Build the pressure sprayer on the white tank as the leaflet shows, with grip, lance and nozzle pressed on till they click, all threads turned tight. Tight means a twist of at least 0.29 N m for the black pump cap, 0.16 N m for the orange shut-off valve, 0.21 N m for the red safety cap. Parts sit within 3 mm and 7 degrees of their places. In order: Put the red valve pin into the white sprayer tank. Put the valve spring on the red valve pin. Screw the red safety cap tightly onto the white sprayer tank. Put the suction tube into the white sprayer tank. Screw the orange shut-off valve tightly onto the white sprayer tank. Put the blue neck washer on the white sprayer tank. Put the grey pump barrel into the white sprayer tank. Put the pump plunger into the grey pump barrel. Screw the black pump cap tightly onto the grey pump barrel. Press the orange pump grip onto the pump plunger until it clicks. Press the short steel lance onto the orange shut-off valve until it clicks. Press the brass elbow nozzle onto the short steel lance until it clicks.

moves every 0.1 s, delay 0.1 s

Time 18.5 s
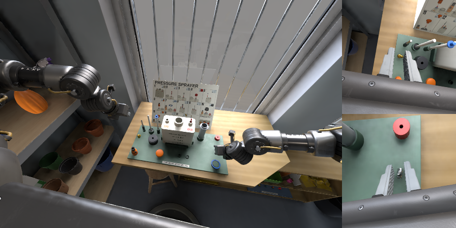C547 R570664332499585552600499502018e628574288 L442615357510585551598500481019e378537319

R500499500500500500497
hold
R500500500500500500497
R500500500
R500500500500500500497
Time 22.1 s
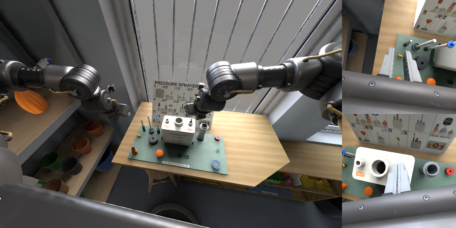C547 R526611352489585551598500522000e591533310 L442615357510585551598500481019e378537319

R533509477503508500500e515487492
R536519475503510500500e513497495
R534531477503511500500e505506500
R530539480503510500500e496513504
R527542482503510500500e495519506
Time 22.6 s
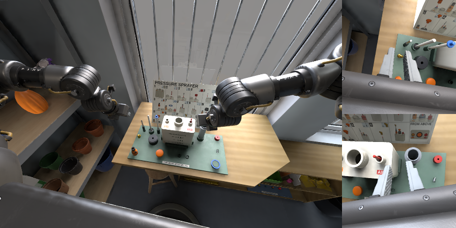C547 R541617342496583556600500508028e597531308 L442615357510585551598500481019e378537320

R527541481502510500500
R527541481502510499500
R528542480503510499500
R527542481503510499500e487536507
R526541482503510500500e481529506
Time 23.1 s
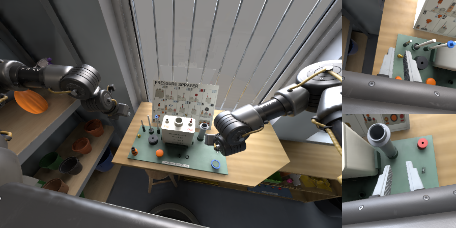C547 R555639332506580560600500490028e594545311 L442615357510585551598500481019e378537319

R524537483503509500500e479527505
R521532485502508499500e483528504
R517524488502506499500e489526502
R512517492501504499500e493519500
R507509496e497510499
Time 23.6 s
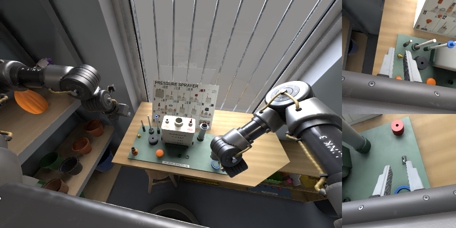C547 R566657324515577562597500476028e587560313 L442615357510585551598500481019e378537319

R502503499500501500500e497503499
R500500500
hold
hold
R501506506500504500500
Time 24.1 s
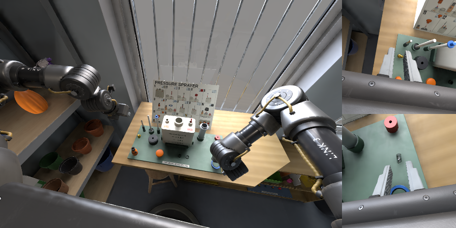C547 R568659322517577562597500474028e587562313 L442615357510585551598500481019e378537319

R502512511500507500500
R503515513500507500500
R504514512
R504513511
R503511509e517508493
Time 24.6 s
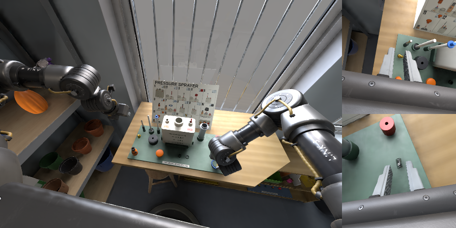C547 R569664327522577560594500466028e589566312 L442615357510585551598500481019e378537319

R502506505e513507494
R501502501e506503497
hold
hold
hold
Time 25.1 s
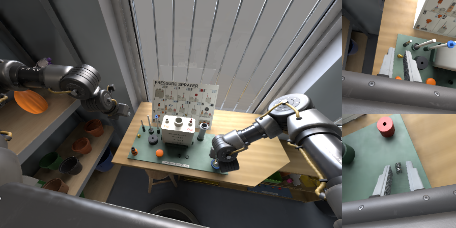C547 R569667330522577560594500467028e593568310 L442615357510585551598500481019e378537319

R500500500500500500472
hold
hold
hold
hold
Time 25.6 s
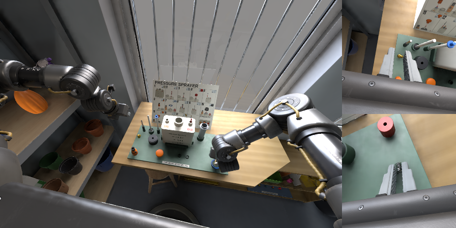C547 R569667330522577560594500467011e593568310 L442615357510585551598500481019e378537319

hold
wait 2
R500487499500502501500e506497499
R501476499498505502500e507487500
R502480498494514508500e510479499
R503492496489525513500e517482497
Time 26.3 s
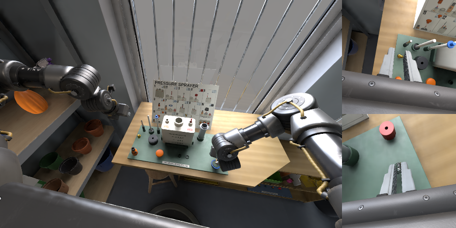C547 R569662329522578559593501464011e595566310 L442615357510585551598500481019e378537319

R502500494486531517500e524489492
R502502494485532518500e529496488
R501502494485532518500
R500502494486532519500
R499501495488532520500
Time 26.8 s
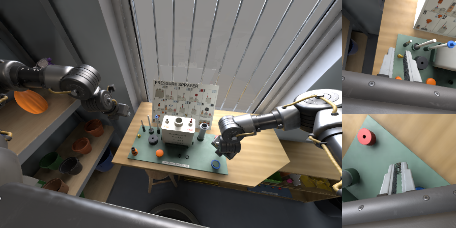C547 R570661327520594528562510422011e606561306 L442615357510585551598500481019e378537319

R499501496491532521500
R498501498494532522500
R498501499498533523500
R498500500502532523500
R498500501505532522500e539517461
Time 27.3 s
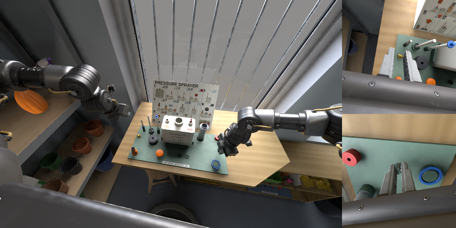C547 R569662325493599510505510401011e623565295 L442615357510585551598500481019e378537319

R498500503509532522500
R498500504511532522500
R500499504512532521500
R501498504512532521500e524525454
R501498504513532521500e518527455
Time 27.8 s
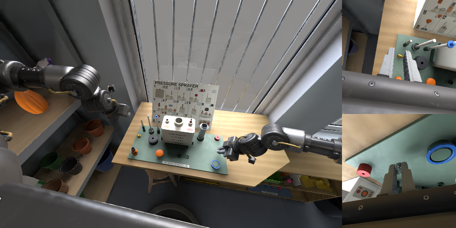C547 R568662327469588535447514416011e640575273 L442615357510585551598500481019e378537319

R501499504513531521500e512530458
R502499503512529519500
R503502502510525516500
R502508501506516510500
R501514500503507504500
